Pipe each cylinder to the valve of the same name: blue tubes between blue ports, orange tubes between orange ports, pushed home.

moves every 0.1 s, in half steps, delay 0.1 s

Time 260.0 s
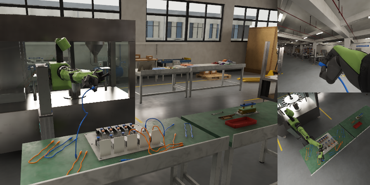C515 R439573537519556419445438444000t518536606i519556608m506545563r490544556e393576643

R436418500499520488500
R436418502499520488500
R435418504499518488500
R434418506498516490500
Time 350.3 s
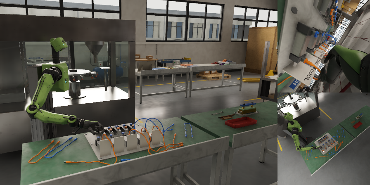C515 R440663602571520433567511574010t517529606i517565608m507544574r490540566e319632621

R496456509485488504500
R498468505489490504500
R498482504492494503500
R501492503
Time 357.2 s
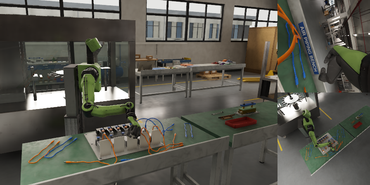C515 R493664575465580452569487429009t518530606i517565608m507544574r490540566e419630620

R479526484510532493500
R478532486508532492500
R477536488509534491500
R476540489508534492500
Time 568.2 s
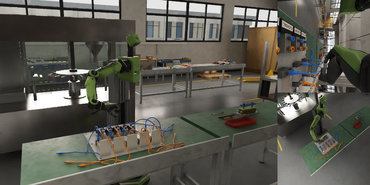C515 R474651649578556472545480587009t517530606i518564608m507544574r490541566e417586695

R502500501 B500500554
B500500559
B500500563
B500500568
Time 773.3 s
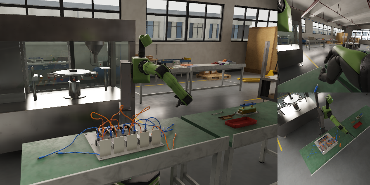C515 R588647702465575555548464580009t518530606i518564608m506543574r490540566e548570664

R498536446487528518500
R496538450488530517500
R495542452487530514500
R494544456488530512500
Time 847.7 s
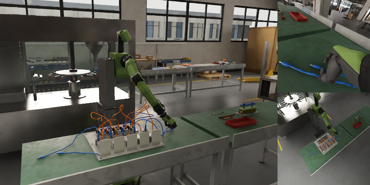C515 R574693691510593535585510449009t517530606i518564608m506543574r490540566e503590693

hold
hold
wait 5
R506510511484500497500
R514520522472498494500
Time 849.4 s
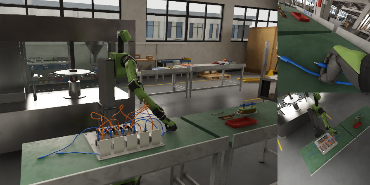C515 R577702694517596523587497450009t517530606i518564608m506543574r490540566e497604698

hold
Rt500504501i501495500
Rt500504500
Ri501495500
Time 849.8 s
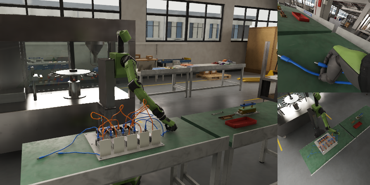C515 R577702694517596523587497450005t518532607i518561608m506543574r490540566e497604698

Rt500503500i501495500
Ri500495500
Rt499500500i500499500
Rt501511494i502489493m500500498r500501499
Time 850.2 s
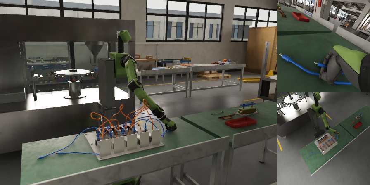C515 R577702694517596523587497450002t518533607i518557609m506543574r490540566e497604698

Rt503522485i505479484m500500497r500500497
Rt504529479i506474478m500500497
Rm500500497r500500497
Rm500500497r500500497
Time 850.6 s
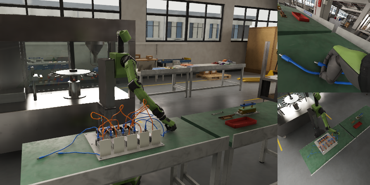C515 R577702694517596523587497450000t518536605i519556607m506543571r490540563e497604698

Ri506474479m500500497
Rm500500497r500501497
hold
Rt504527479i506473478m500500497r500501497
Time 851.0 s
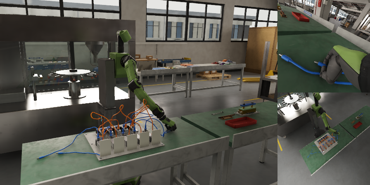C515 R577702694517596523587497450000t518537606i519556608m507543567r490541559e497604698

hold
Rm500500497r500501498
R500490500499500502500
R500474500500500504500
R503464499499494506500t505528479i507472477m500502499r500501499
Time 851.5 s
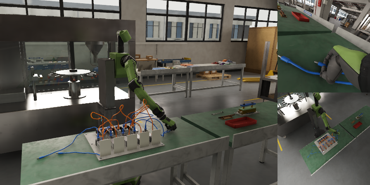C515 R577699694516596523587498450000t518537606i519556608m507543564r490542557e498600696

R507460499498486505500
R512466497496478505500
R513474495492470503500
R514478493491466500500
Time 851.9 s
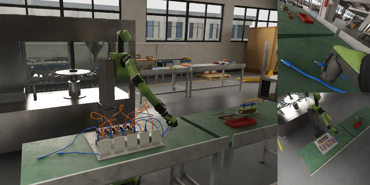C515 R579692693508597521593500464000t518537606i518556608m507545563r490543556e504590693

R517476492492464499500
R517476492490462498500
R516476494491464496500
R516474494491464496500
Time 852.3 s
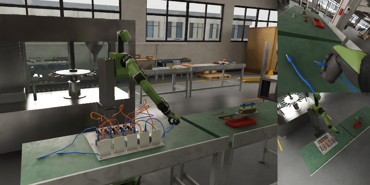C515 R582688692505598517599497488000t518537606i518556608m507545563r490543556e507588693

R514472493491464496500
R514472493492464494500
R514472493492464494500
R514470493490464493500
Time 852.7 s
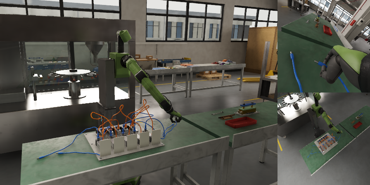C515 R586681690505599511598493520000t518537606i518556608m507545563r490543556e512584694

R511468494491466491500
R511468494491466491500
R511466494491464491500
R511466494491464490500
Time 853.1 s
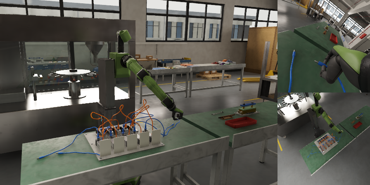C515 R589674688509599505588490546000t518537606i518556608m507545563r490543556e515581694

R512466492490466489500
R510466493490466489500
R508464492490466487500
R510464493490468487500
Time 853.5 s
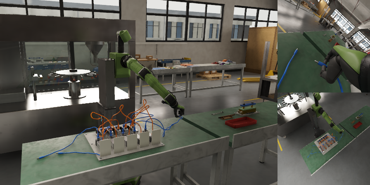C515 R591667686516599502574487566000t518537606i518556608m507545563r490543556e518579695

R510464493490468487500
R509462495489466484500
R510462493489468484500
R508462492490468483500
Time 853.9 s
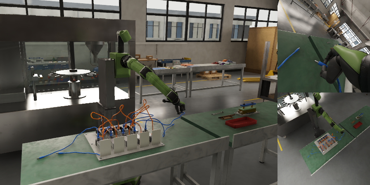C515 R594658684528596499551486585000t518537606i518556608m507545563r490543556e521577696

R507460494490468483500
R507460494490470483500
R508460492488470482500
R507460494489470480500
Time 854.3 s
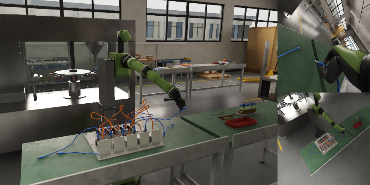C515 R596649682542591500527487595000t518537606i518556608m507545563r490543556e523575696

R507460494489470480500
R505460494489472480500
R505458494490472478500
R505458494490472478500
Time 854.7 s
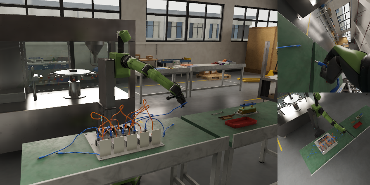C515 R598640681555583504504493600000t518537606i518556608m507545563r490543556e525573697

R505458494488472477500
R505458494488472477500
R505458494488474477500
R505458494489476475500
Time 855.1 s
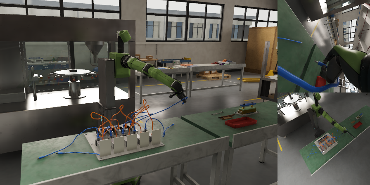C515 R600631679568573510483503598000t519537606i518557608m507545563r490543556e526571698

R505458494487474475500
R505458494487474475500
R505456494487476475500
R505456494487476475500
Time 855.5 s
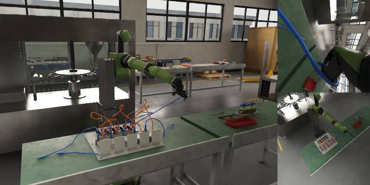C515 R601621678578559517467517593000t520538606i518557609m507545563r490543556e528569699

R504456495485476474500
R503458497486478476500
R503462497487480479500
R503468499488484482500
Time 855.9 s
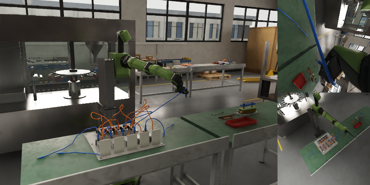C515 R601612676585546525458533584000t522538606i518557609m507545563r490543556e529568699

R505474502492488488500
R506482505494492493500
R506490507
hold
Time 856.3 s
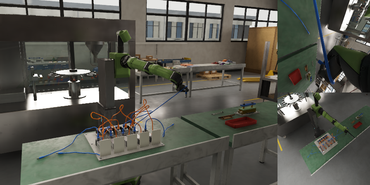C515 R601608675588539528457538582000t524539606i518557609m507545563r490543556e529568699

hold
hold
hold
hold
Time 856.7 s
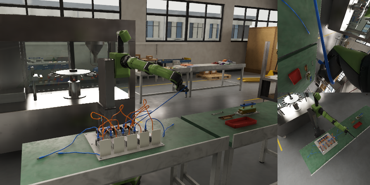C515 R601608675588539528457538582000t525539606i518557609m507545563r490543556e529568699

hold
hold
hold
hold
hold
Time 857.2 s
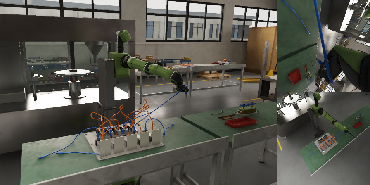C515 R602608675588539528457538582000t525539606i518557609m507545563r490543556e529568699

hold
hold
hold
hold
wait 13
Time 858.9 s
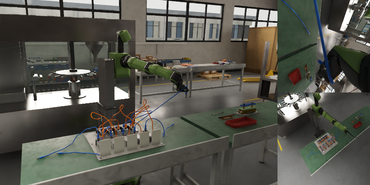C515 R602608675588539528457538582000t525539606i518557609m507545563r490543556e529568699

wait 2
B498500495
B493500484
B487500471
R494498499 B481501458
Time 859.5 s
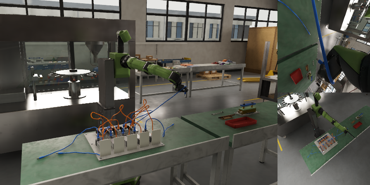C515 R598608671588540526458539582000t525539606i518557609m507545563r490543556e526567697

R489498495498498504500 B477501447
B473501440
B470502434
R499500502 B468502428
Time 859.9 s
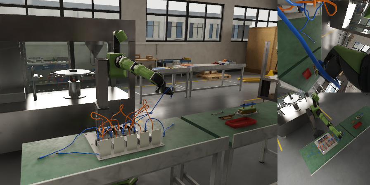C515 R563608644590541511471539587000t524539606i518557609m507545563r490543556e501567683

R496500500500500500500e498502499 B467502425
Re496492498 B466503425
B466503425
B468502430
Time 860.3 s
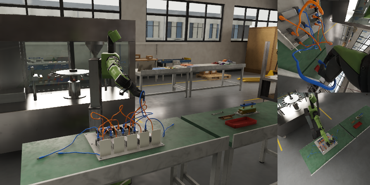C515 R502608614590542487495539592000t524539606i518557609m507545563r490543556e448567668

B470502436
R507498503 B473502440
B477502449
B482501461
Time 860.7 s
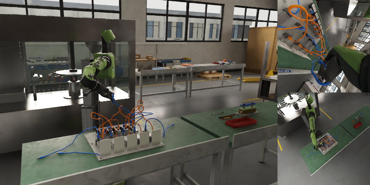C515 R456608604586541471512539591000t524539606i518557609m507545563r490543556e412567666

R504498500 B487501473
B492501483
R511500500
hold
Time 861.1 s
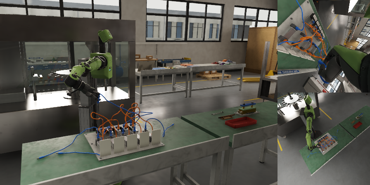C515 R441608602585541466517539591000t523539606i518557609m507545563r490543556e401567667

hold
hold
hold
hold
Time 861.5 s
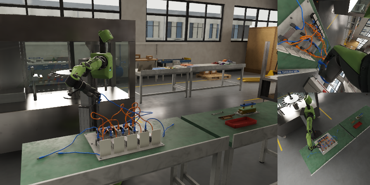C515 R442608602585542466517539591000t522539606i518557609m507545563r490543556e401567667

hold
hold
hold
hold
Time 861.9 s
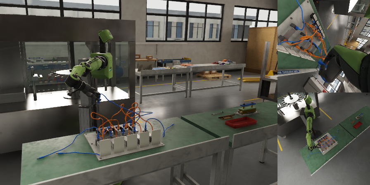C515 R442608602584542466517539591000t522539606i518558609m507545563r490543556e401567667

hold
hold
hold
R479512502498498505500
R455524504496496514500
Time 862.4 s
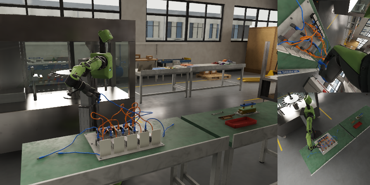C515 R442608602584542466516539591000t522539606i518558609m507545563r490543556e401567667

R430538510496494518500
R418548518498490519500
R414554530503488519500
R420556541507486514500
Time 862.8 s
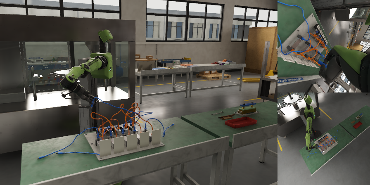C515 R428616604581551469507542590000t522539606i518558609m507545563r490543556e399570667

R431558550512486508500t502526478
R440558561516486503500
R450558572523486497500
R464558580526486492500
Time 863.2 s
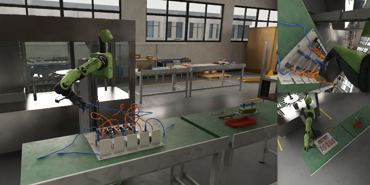C515 R413630616580558483495535594000t522539606i518557609m507545563r490543556e391575669

R481554586530488487500
R494550592531488485500
R507542593530488483500
R515536594529488480500
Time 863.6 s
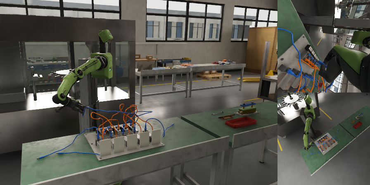C515 R408642635585552503488515598000t522539606i518557609m507545563r490543556e384579672

R524530594529490478500
R529528596528490477500
R537526593521490477500
R546528588514492478500
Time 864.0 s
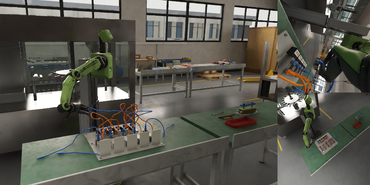C515 R413649656592534519481496598000t523539606i518557609m507545563r490543556e378583675

R551536567495498482500
R556544540477502488500
R565544516468500494500
R574544502465500500500
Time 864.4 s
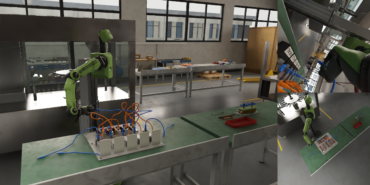C515 R426657672596522520478504598000t523539606i518557609m507545563r490543556e377583676

R576542497467504505500
R572538495471506507500
R558532493474510508500
R545528492477510507500
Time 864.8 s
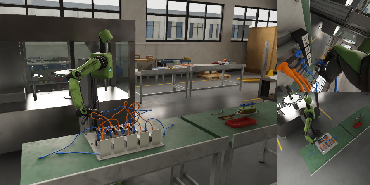C515 R443666671595528512480526594000t523539606i518557609m507545563r490543556e381582674

R532522492482510505500
R520514494489508504500
R509508495t502527477
R503502499
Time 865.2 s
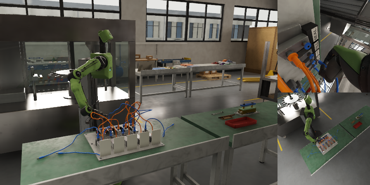C515 R449670669595532503485536592000t523539606i518557609m507545563r490543556e382582674

R500500500499500502500
hold
R500500500501502498500
R498502499507512494500
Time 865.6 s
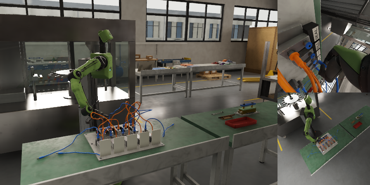C515 R449670669594533502485536592000t523539606i518557609m507545563r490543556e381582674

R497504497513520490500
R498506499515522487500
R499510502515522487500
R499512502510516493500
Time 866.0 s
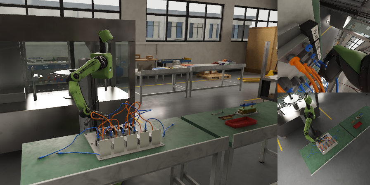C515 R449671668596527494498529596000t523539606i518557609m507545563r490543556e376588678

R502510501503510497500
R502510501500508500500
R500512500499508502500
R499512502500508500500
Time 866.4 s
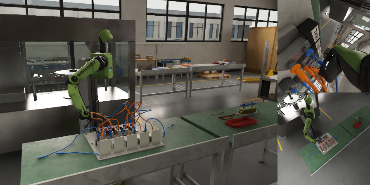C515 R449674668596524485509525596000t523539606i518557609m507545563r490543556e373594682

R499510502500508500500
R500510500500508500500
R500512500499508502500
R501512498499506502500i508471477
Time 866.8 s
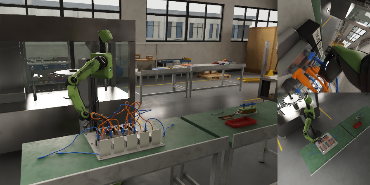C515 R449676668595524480514525596000t523539606i518557609m507545563r490543556e372597684

hold
R498504499500502500500
hold
hold
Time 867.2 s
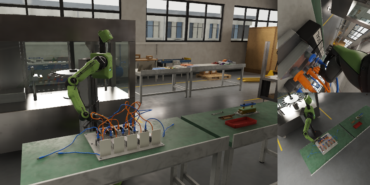C515 R449677668595524478516525596000t522539606i518557609m507545563r490543556e371597684

hold
hold
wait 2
R498506495500504500500
R496510494500506500500
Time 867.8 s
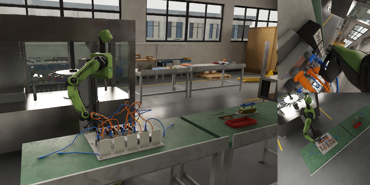C515 R449677668595524478516525596000t522539606i518557609m507545563r490543556e371597684

R494514493499508502500
R495516491499508502500t501526478i508470475
R498514490500506500500
hold
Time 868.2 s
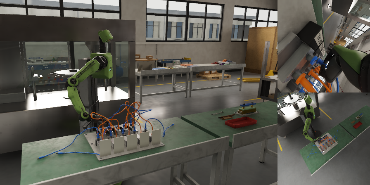C515 R449678667594524474520524595000t521539606i518558609m507545563r490543556e371599686

R495510491497504501500
hold
hold
hold
R496504494501502498500
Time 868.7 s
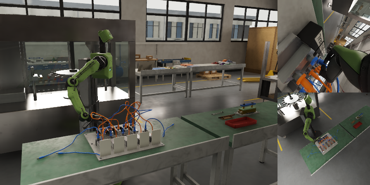C515 R449678667593524473521524595000t520539606i518558609m507545563r490543556e371600686

R495502496502500496500
R497500497502498496500
R496498498
R496498498498498499500
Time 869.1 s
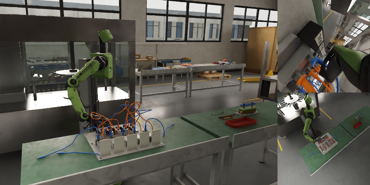C515 R449678667594522475521522595000t521539606i518558609m507545563r490543556e370600687

R498498499
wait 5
R500500500500500500500 B500500500
hold
hold
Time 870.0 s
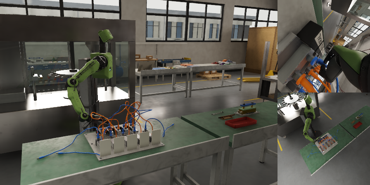C515 R449678667594522474521522595000t522539606i518558609m507545563r490543556e370600687

hold
Rt500517488i505479487
Rt500503498i501496498
Rt500499500i500501500
Rt500498500i500502500
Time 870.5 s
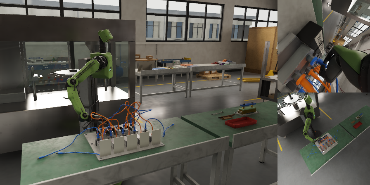C515 R448678667594522474521523595000t522538606i518558609m507545563r490543556e370600687

Rt500497500i500503500
Rt499494500i499505499m500499502r500499502
Rt497492500i499507498m500499505r500499505
Rt497494500i500504499m500500506r500497506
